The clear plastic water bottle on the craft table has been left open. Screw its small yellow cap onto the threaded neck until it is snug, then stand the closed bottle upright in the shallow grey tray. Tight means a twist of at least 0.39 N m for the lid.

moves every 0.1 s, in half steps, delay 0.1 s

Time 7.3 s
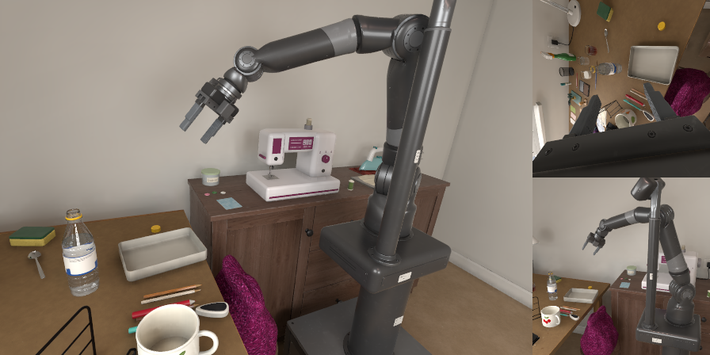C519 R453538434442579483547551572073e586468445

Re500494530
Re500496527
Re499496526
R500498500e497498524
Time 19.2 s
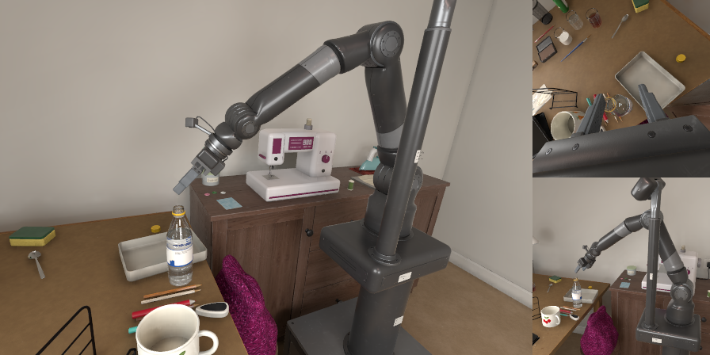C519 R448570419435575490494508599059e569474450

R451534601487516499500
R453536599490518502500
R451534604492520501500
R453536602494522498500
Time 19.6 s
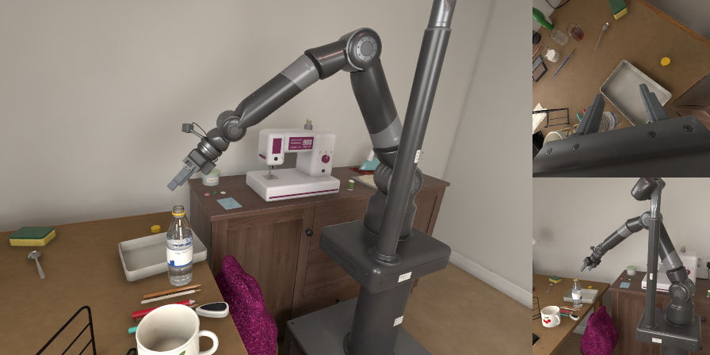C519 R438577439434575490505518598060e559477460

R453536602497522495500
R456544586498518487500
R457552576497516482500
R458564557500512476500
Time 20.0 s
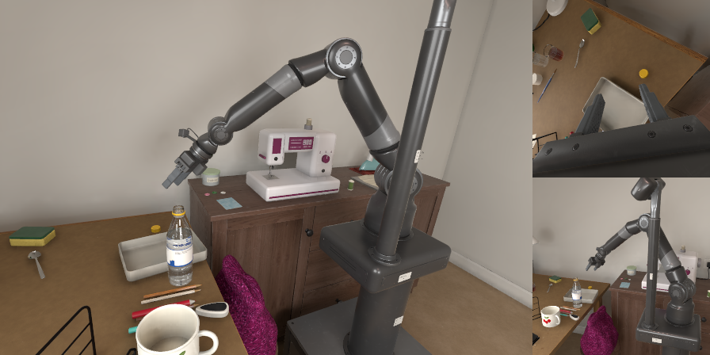C519 R429584459437577497520520596060e550483468

R460574539500508473500e427566513
R460582521501504469500e424576508
R464584508501502469497
R469574502501502472500
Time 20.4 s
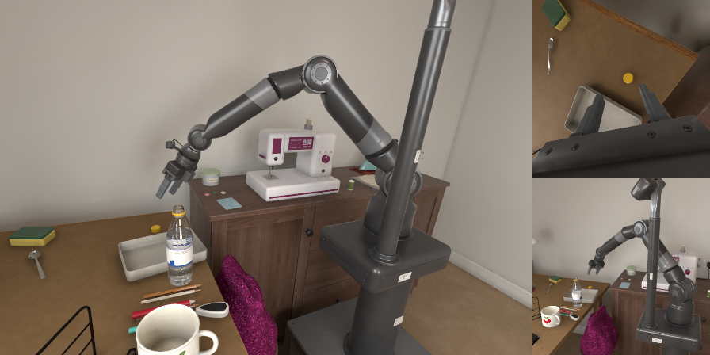C519 R421599468452588500529516594060e536496472

R476560500500502479500
R484540500499500486500
R490526499499500492500
R496510502500500494500
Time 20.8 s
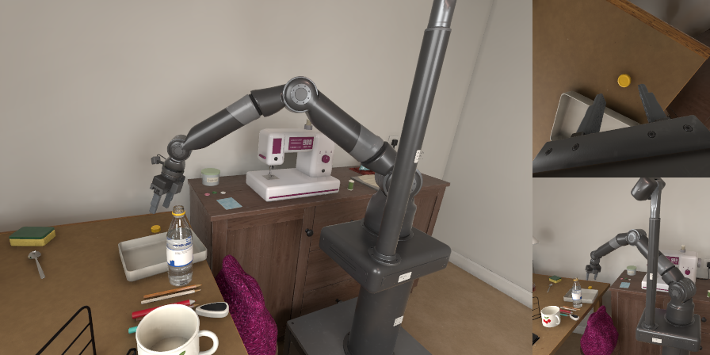C519 R416612468467594500532511594057e525510473

R498504499
hold
hold
hold
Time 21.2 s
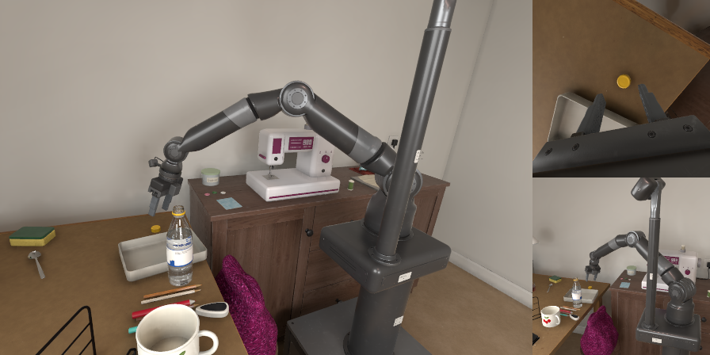C519 R415613468470595500532510594057e523512473

hold
R499506502500500497500
R496514502501500490496
R493528502500500479500
R489538501501500472493
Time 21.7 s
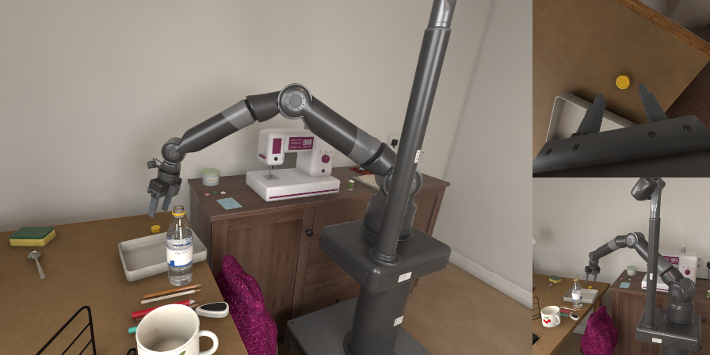C519 R415615468474596500533509594057e522514473

R487546502499500467500
R489546501501500469500
R493542502500500476496
R496536502500500484500
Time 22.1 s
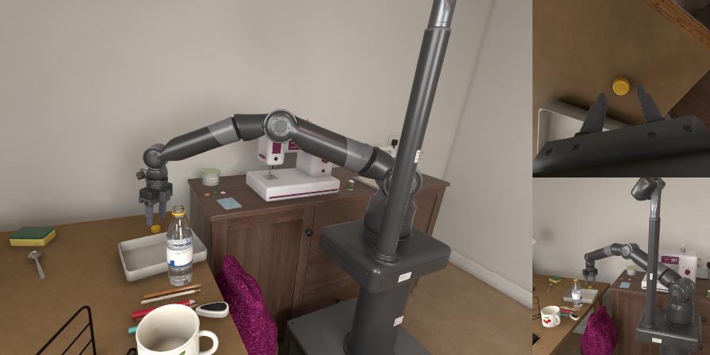C519 R412624468495600500534502594047e513534472

R499528502
R498526499500500497500
R498518499
R500512500
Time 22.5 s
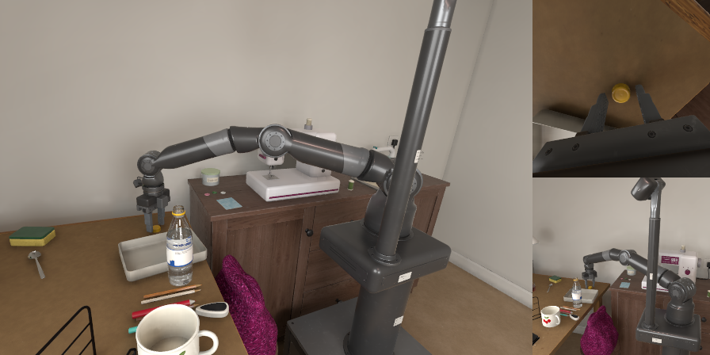C519 R412630468500600500534500594047e510545471

R500504500
hold
R500500500
R500498500500500500460
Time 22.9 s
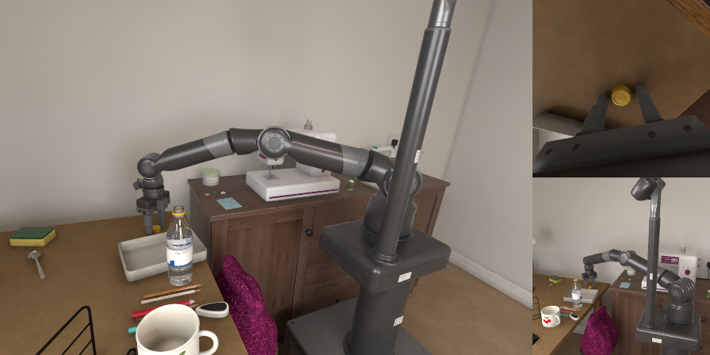C519 R412631468500600500534500594047e509546471

R500498500500500500460
R500500500500500500460
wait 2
R500500500500500500460
hold
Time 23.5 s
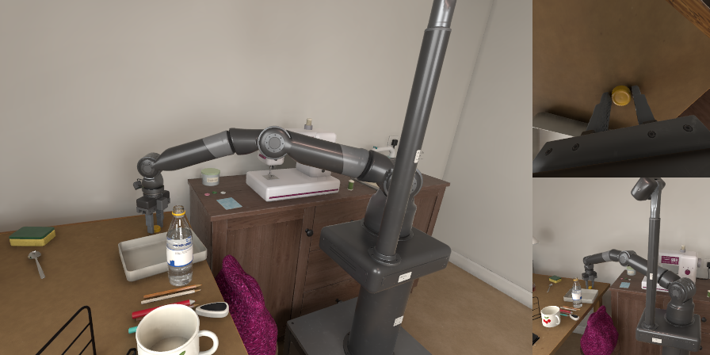C519 R412631468500600500534500594031e509546471

hold
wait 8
R500496500
R503488500500500503500
R505474497501500508500
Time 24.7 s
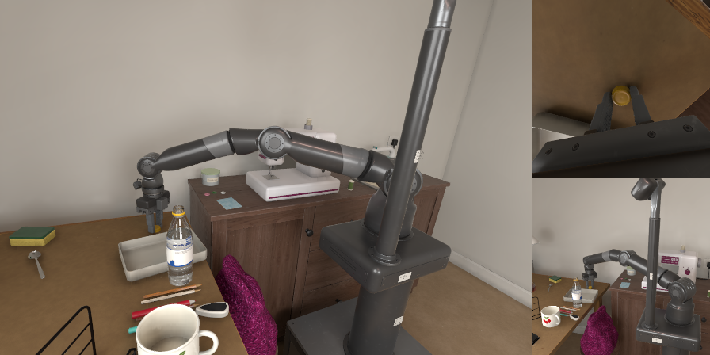C519 R412630468500600500534500594030e509546471

R510460495501498511500
R513444488500496516500
R518430479498494520500e544388496
R525416466499492526500
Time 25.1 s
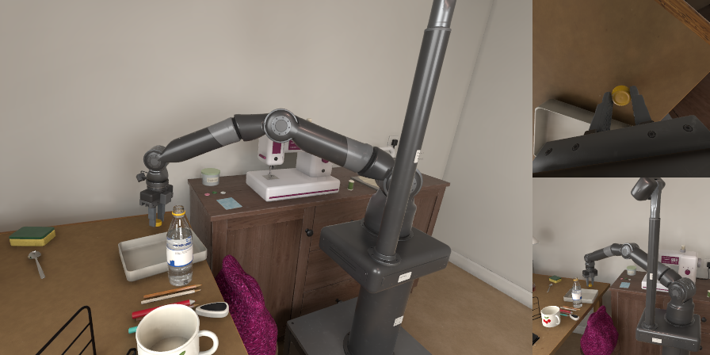C519 R414622466491600500532503595030e513533472

R530412457499490526500
R532408451499490526500
R535406448497490527500
R536404444499488528500
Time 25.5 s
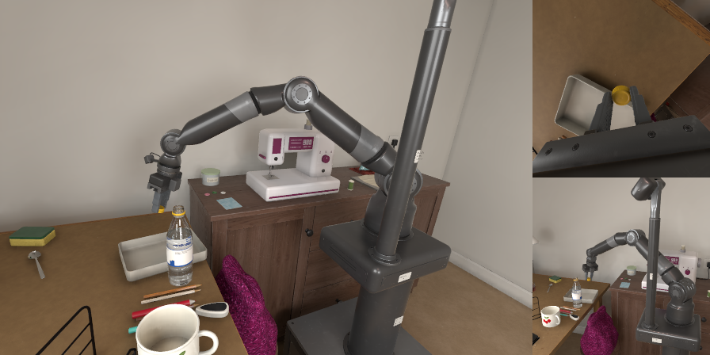C519 R420604458473596498525509596030e525509470

R538404445499488528500
R536406444499488526500
R538410445499490523500
R540422442499490513500e564448476
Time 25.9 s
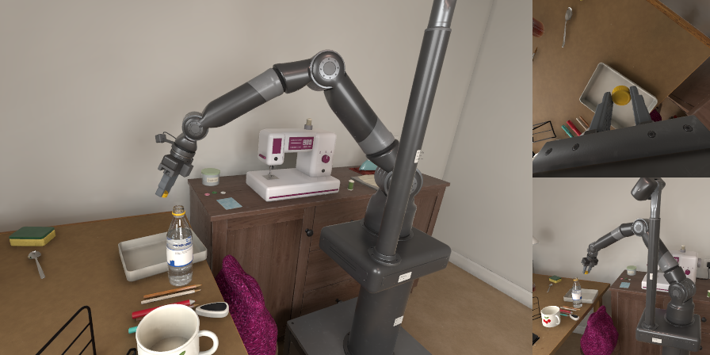C519 R427585447456589495515513598030e541491467

R543434442500492503500
R546452442502494489500
R549464442503494479500
R550476440505494470500
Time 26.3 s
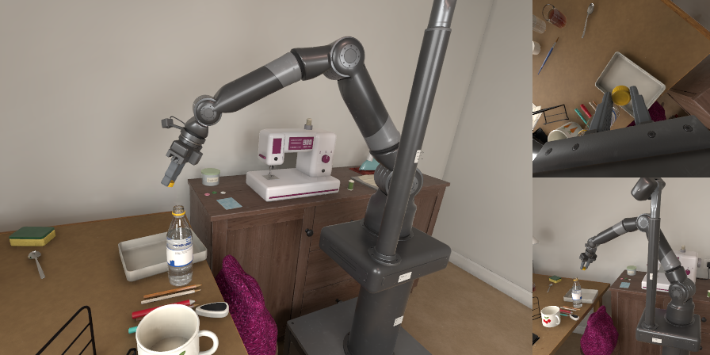C519 R436573435456590493510513599030e551482463

R553484440506492466500
R548492436508490464500
R541496438508488464500
R533502438508484470500
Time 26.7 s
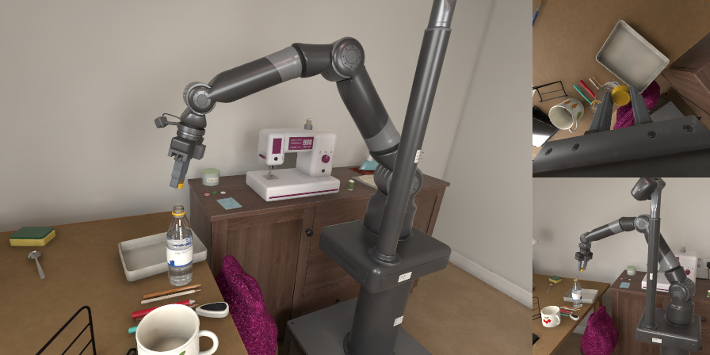C519 R446570423478597495506507600030e550483459

R525506445508480473500
R517508451507480480500
R512510460506484484500
R507506471504488490500
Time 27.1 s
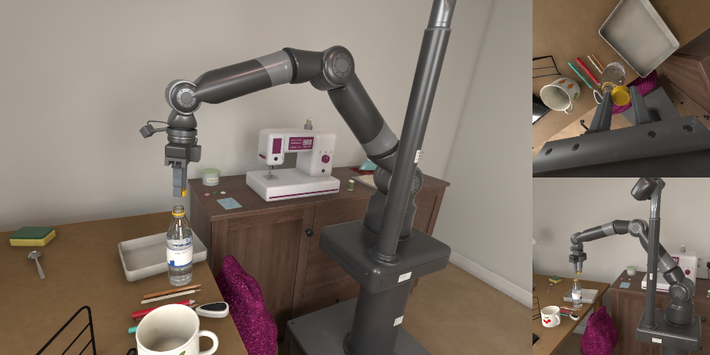C519 R450571412496600498494501600030e543490454

R503504484502492491500
R501500493
hold
hold
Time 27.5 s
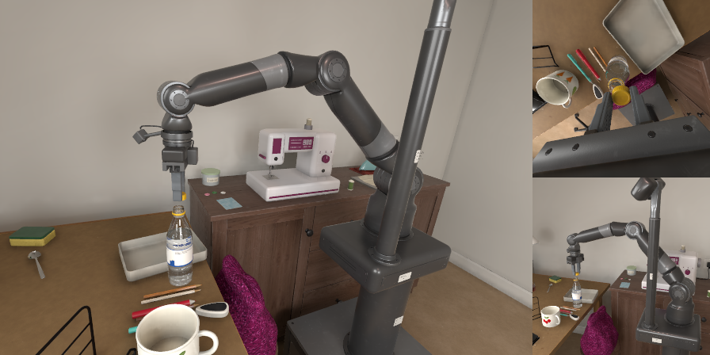C519 R451572409501600500489500599030e540493452

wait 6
R500502494500496500500
R499506489500492500500e499502489
R499512486500490500500
R501518487502492501500
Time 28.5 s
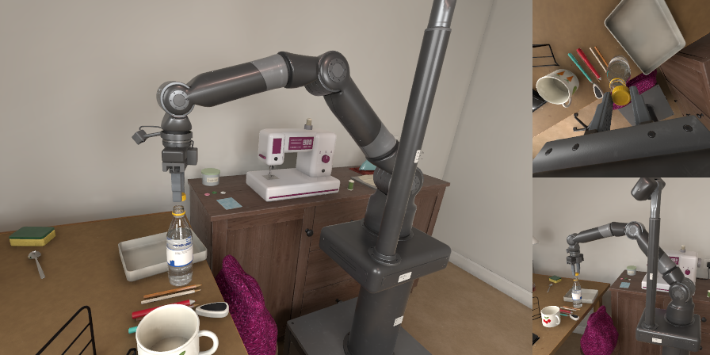C519 R451573408500600500487500599030e540494451

R500522494
R500520497500498500500
R499518502
R500516500
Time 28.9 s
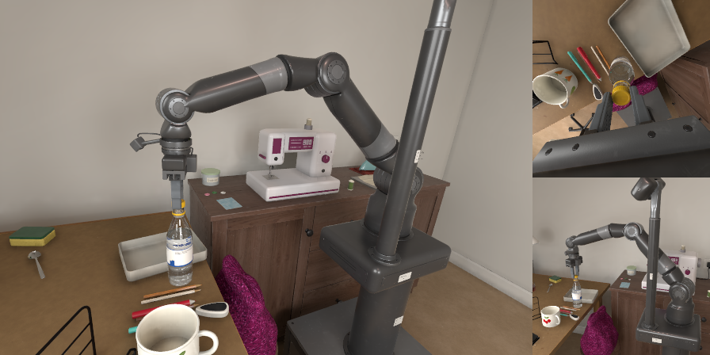C519 R451577406500600500483500599030e539495449

R501512498
R500508500
hold
hold
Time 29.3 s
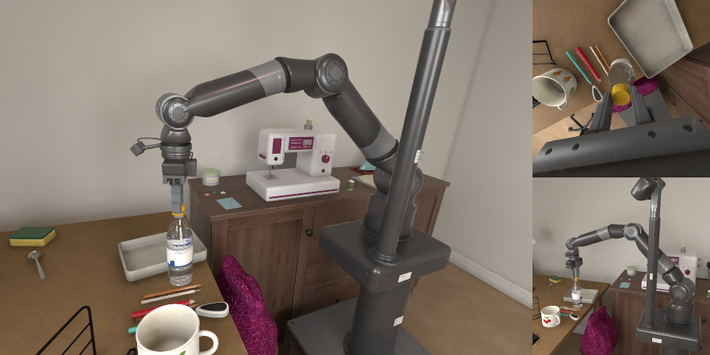C519 R451579406500600500483500599030e538495450

R500508500500516500500
R502512501500538500500
R500512500499570502500
R501512498500596500500
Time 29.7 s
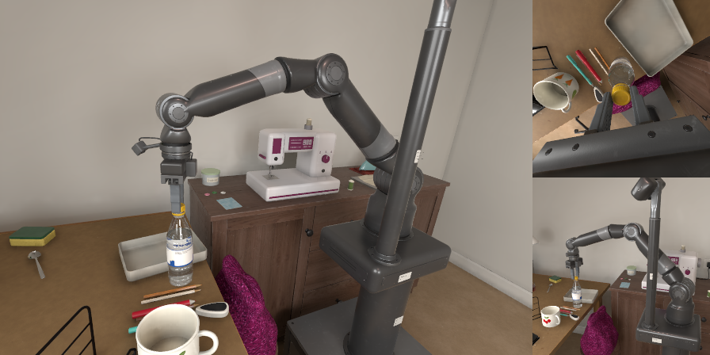C519 R451579407500600500494500600030e538495449

R501512498500614500500
R501512498499618502500e512498468
R500512500499618502500e513498467
R500512500499618502500
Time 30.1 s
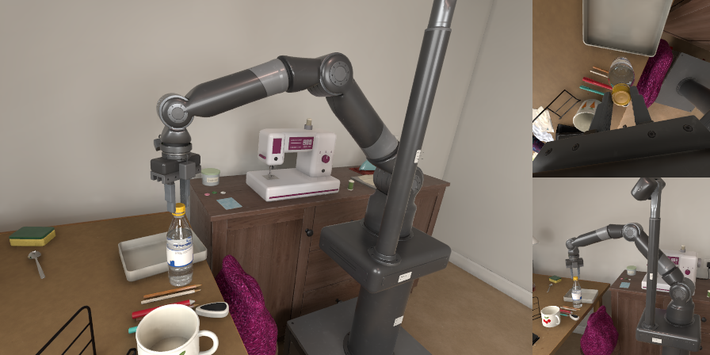C519 R451579407500600500561500580030e540494445

R501512498499618502500
R501512498499618502500
R500512497499618502500
R498512499499618502500e509504468
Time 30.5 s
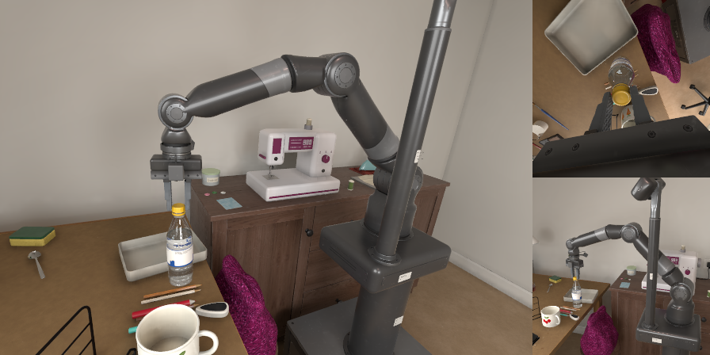C519 R451579407500600500599500512030e543494439

R498510499500618503500e510504464
R498510499502618501500e511506467
R500510500502618501500e508506470
R499510502500618503500e511506470
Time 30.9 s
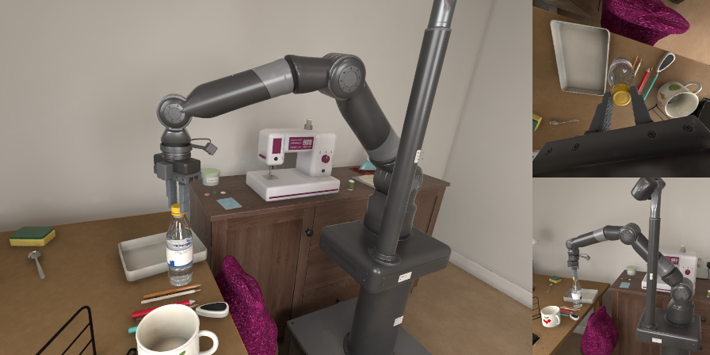C519 R451579406501600500578499437030e544495433

R499510502500618503500e509506468
R499510502502618501500e509508468
R500510500502618501500e508510467
R500510500502618501500e508510467
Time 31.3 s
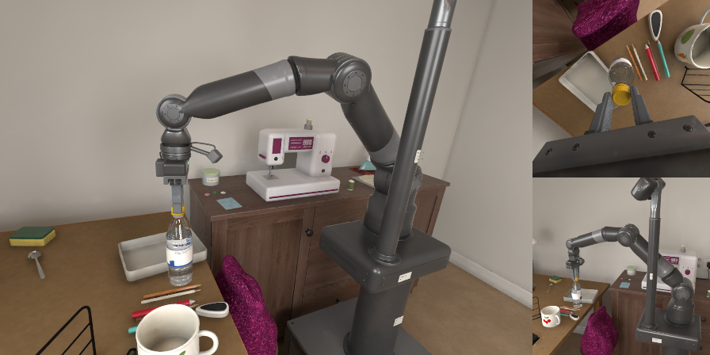C519 R451579406500600499509499400030e546496428

R499508502502618501500e506512468
R499508502500614500514e505514470
R500504500500590500500
R502502501500562500500
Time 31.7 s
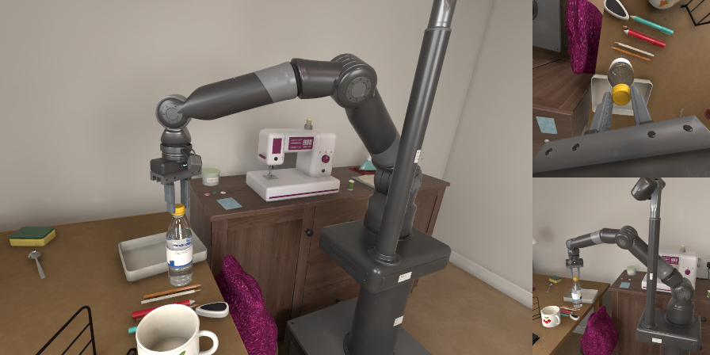C519 R451579406500600499436500423030e548498422

R502500501502532501500
hold
R500490500
R499482502500500500469
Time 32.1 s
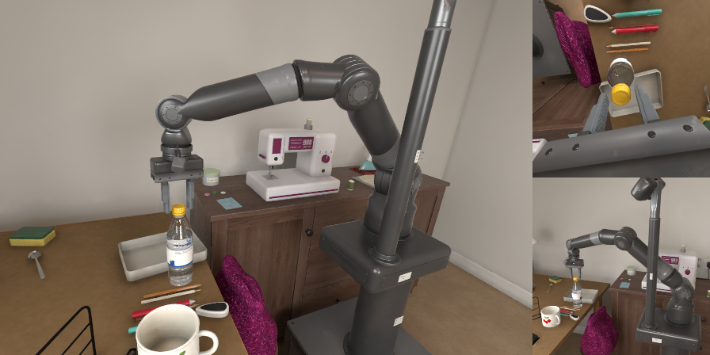C519 R451580406500600500417500445044e549498420

R500476500
R500480500
R500486500
hold
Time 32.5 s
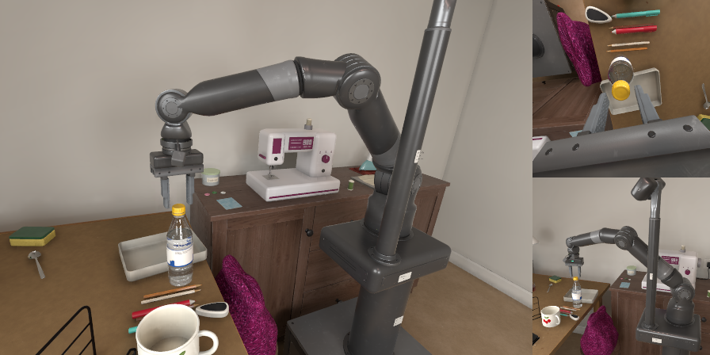C519 R451576406500600500417500445043e549497421

hold
hold
hold
hold
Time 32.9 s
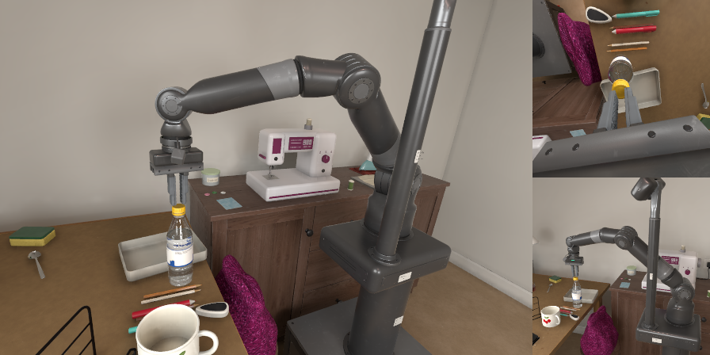C519 R451575407500600500417500445013e549497421

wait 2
R503506497
R504512495
R502520494
R501524498500504500500
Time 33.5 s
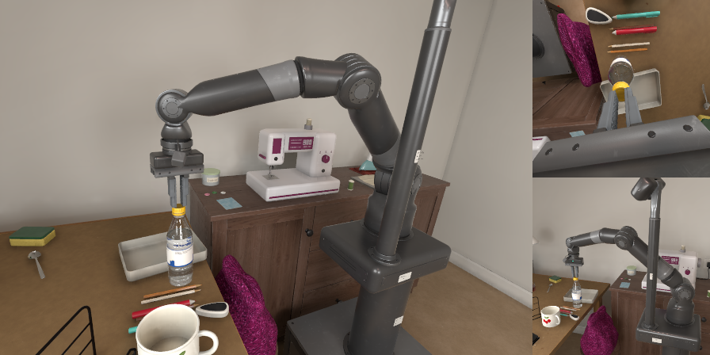C519 R451577406500600500417500445013e549497420

R500534500500518500500
R500544500501532498500
R500546500501540498500
R500546500500542497500
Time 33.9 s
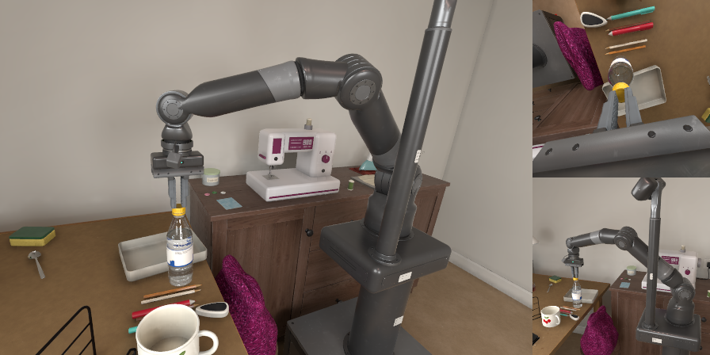C519 R451577406499600500410499457013e549498420

R500546500500544497500
R501546498501546498500
R503546500501546498500e498520475
R503546500501546498500e498520475
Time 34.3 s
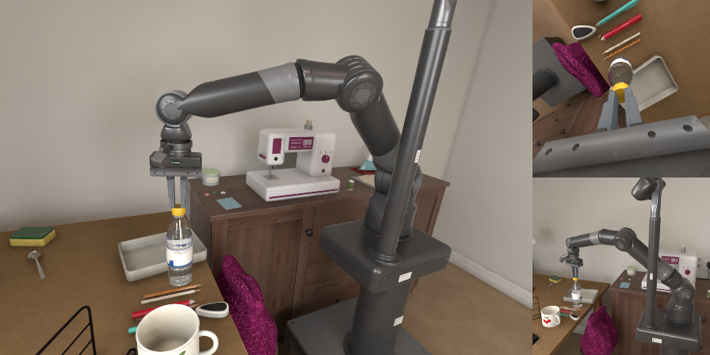C519 R451577406499600500401499484013e549499418

R503546500500546497500e499520477
R503546500500546497500e496516483
R503546500500546497500e494510495
R503546500501546498500e494508498
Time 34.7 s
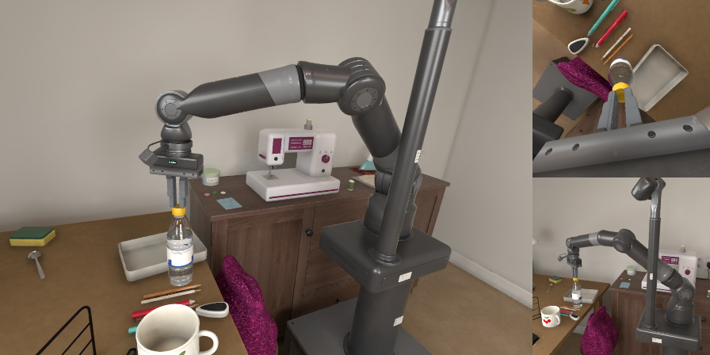C519 R451577406499600500401499513013e550500415

R503546500501546498500
R503546500500546497500
R503546500500548497500
R503546500500544497500e493508496
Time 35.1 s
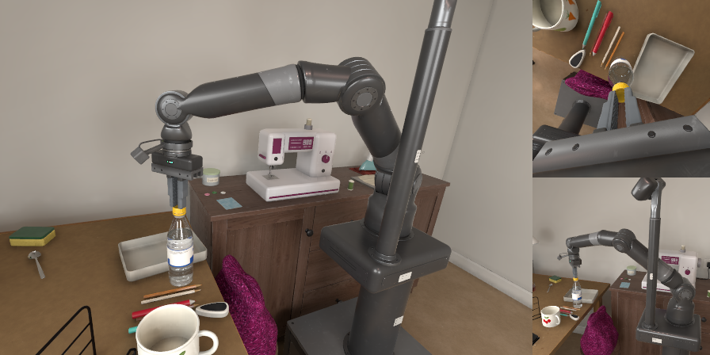C519 R451577406499600499409499541013e550500415

R503546500501530498500e493506502
hold
hold
hold
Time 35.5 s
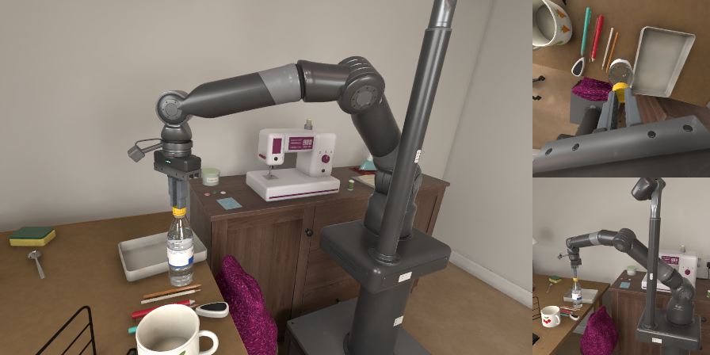C519 R451577406499600500417499555013e550500416

R503530500
R501514498500504497535
R501502498
R501492498
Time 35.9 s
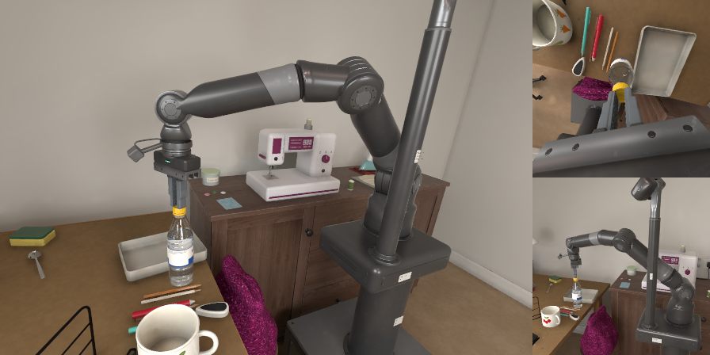C519 R451577406500600500417500556013e550500416

R501488498496504505500
R502490501489506509500
R503494503482508514500
R505498504476510519500
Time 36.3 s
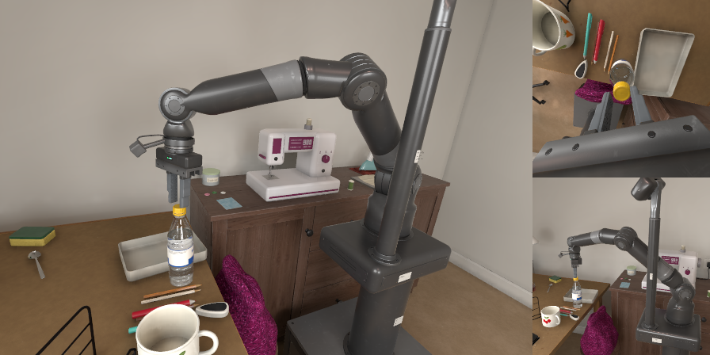C519 R451576406496600495419500559036e551498417

R505496504473512522500
R503496505473514522500
R503496503473512522500
R506496502473512522500
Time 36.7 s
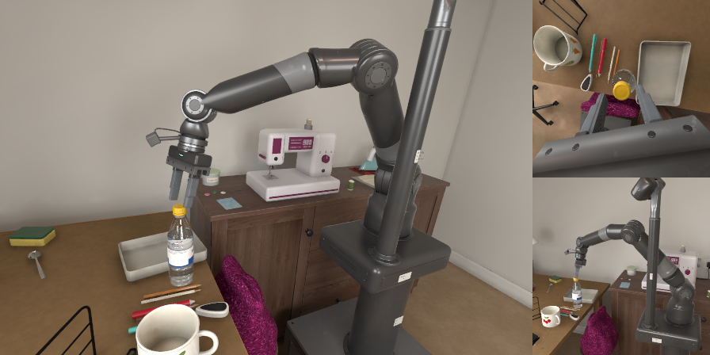C519 R452575407481596479424500565048e558489423

R506496502473512524500
R504496501475514523500
R502502501477512523500
R497508497481510518500
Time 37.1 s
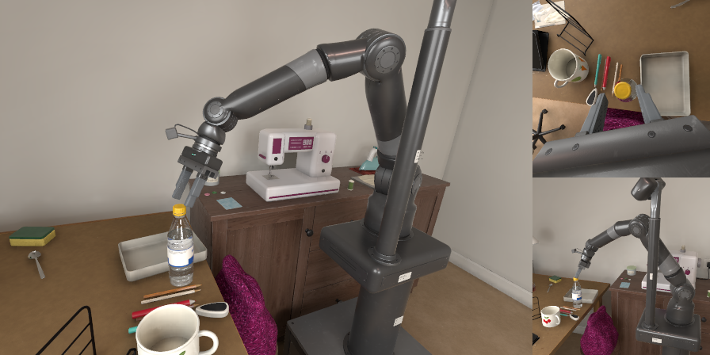C519 R453574407464586465431500572048e564481431

R492518493487508515500
R486524488491506511500e487506502
R488526489493504508500
R489518491496502505500
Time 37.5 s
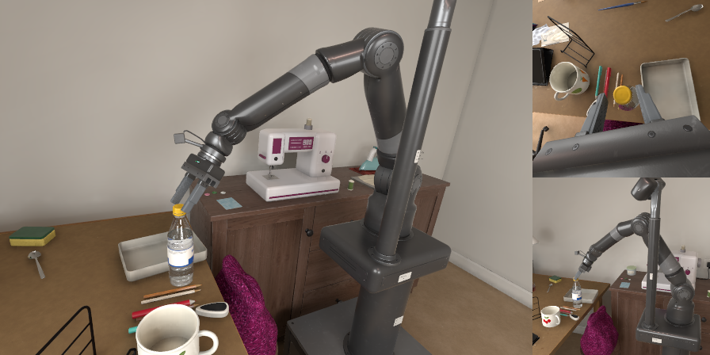C519 R451578406454579460434500575048e565479436

R495510496
hold
hold
R500498500499500502460
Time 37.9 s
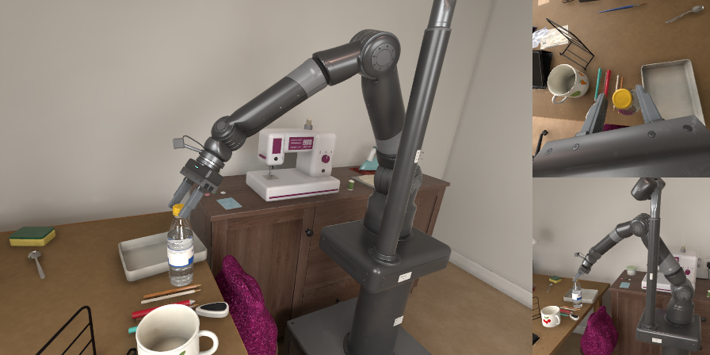C519 R450580405453578459435500576048e563481435

R500498500499500502460
R500498500500500500460
hold
hold
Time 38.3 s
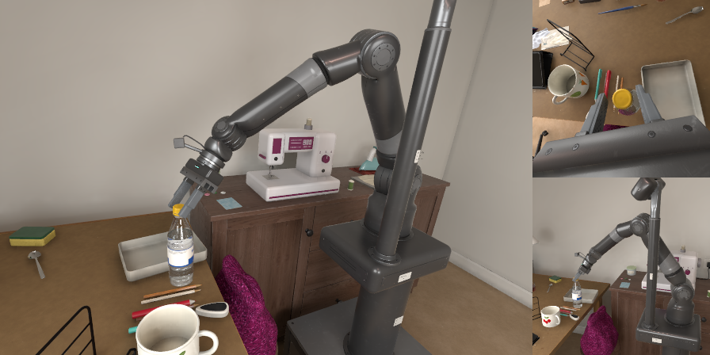C519 R450580405452578459435500576047e563480436

R500500500500500500460
R500500500500500500467
hold
hold
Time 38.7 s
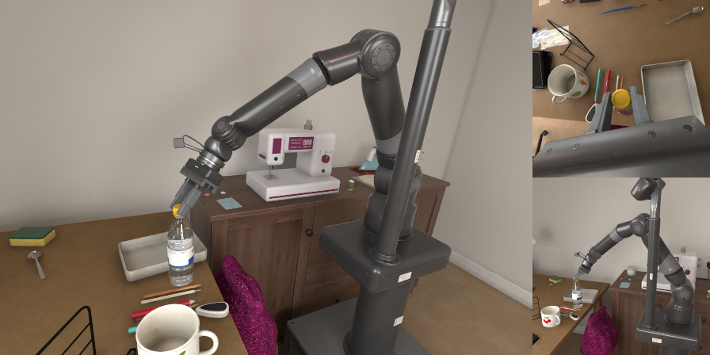C519 R450580405452578459435500576030e563480436

hold
hold
hold
R501492498
